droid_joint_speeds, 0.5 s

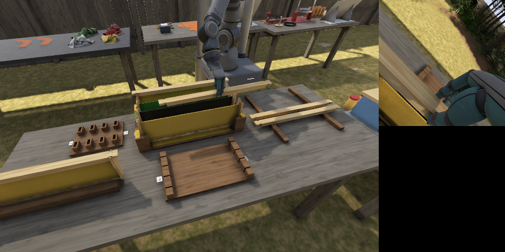R joints -38 2 -79 126 51 33 -78, 401 -182 232, 0 0 -100, 100 0 0, 22, tips 11 27 106, 19 62 108, 1 62 110. Torso joints 576. Base. Camera 968 -431 613, -71 16 -69, 24 97 -3

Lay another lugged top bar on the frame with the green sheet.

[1.15, 0.49, 0.28, -0.16, 0.47, 0.73, -0.86, 0.91, 0.000, 0.000, 0.000, 0.000, 0.000, 0.000, 0.000, 0.000, 0.000, 0.000, 0.000, 0.000, 0.000]
